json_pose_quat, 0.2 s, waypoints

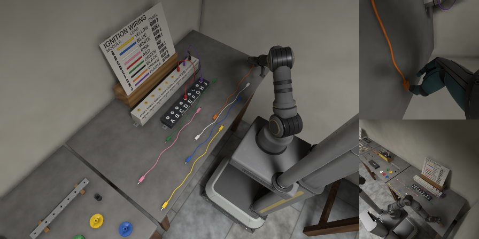R 369 -456 904, 0 -58 -81, 100 1 0, 16, tips 12 20 104, 12 59 105, 6 37 62. Base. Camera 149 630 1873, 31 -43 -85, -81 -59 1
{"arm": {"position": [0.369, -0.456, 0.904], "rotation": [0.216, 0.668, 0.679, -0.216], "gripper": 0.016, "thumb": [0.012, 0.020, 0.104], "index": [0.012, 0.059, 0.105], "middle": [0.006, 0.037, 0.062]}, "base": [0.000, 0.000, 0.000]}

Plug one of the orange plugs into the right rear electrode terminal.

{"arm": {"position": [0.369, -0.458, 0.902], "index": [0.012, 0.060, 0.105]}}
